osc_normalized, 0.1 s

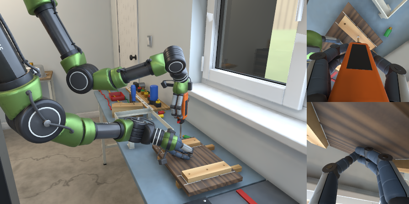R 602 33 58, 73 21 -65, -55 74 -38, 0, tips 0 -5 144, 12 3 145, -12 5 146. L 597 131 192, 1 0 -100, 64 76 1, 35, tips 0 27 144, 12 -25 146, -12 -25 146. Base. Camera 344 -666 511, 16 94 -31, 99 -17 0

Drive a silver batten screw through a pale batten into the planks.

[0.000, 0.000, 0.000, 0.000, 0.000, 0.000, 1.00, 0.000, 0.000, 0.000, 0.000, 0.000, 0.000, 0.000, 0.000, 0.000, 0.006, 0.000, -0.002, 0.000, 0.000, 0.000, 0.68, 0.000, -0.006, -0.006, 0.000, -0.006, 0.011, 0.000, 0.000, 0.000, 0.000, 0.000, 0.000]
